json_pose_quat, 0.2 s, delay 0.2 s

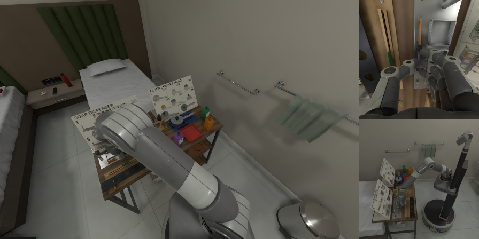R 455 510 43, 10 6 -99, 87 48 12, 0, tips 0 -11 176, 30 11 178, 0 11 179, -30 10 178. Base. Camera 19 150 823, 67 -6 -74, -8 -100 0
{"arm": {"position": [0.455, 0.510, 0.043], "rotation": [0.028, 0.508, 0.859, 0.053], "gripper": 0.000, "thumb": [0.000, -0.011, 0.176], "index": [0.030, 0.011, 0.178], "middle": [0.000, 0.011, 0.179], "ring": [-0.030, 0.010, 0.178]}, "base": [0.000, 0.000, 0.000]}

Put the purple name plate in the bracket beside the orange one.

{"arm": {"position": [0.456, 0.509, 0.037], "thumb": [0.000, -0.006, 0.174], "index": [0.030, 0.010, 0.178], "middle": [0.000, 0.007, 0.178]}}
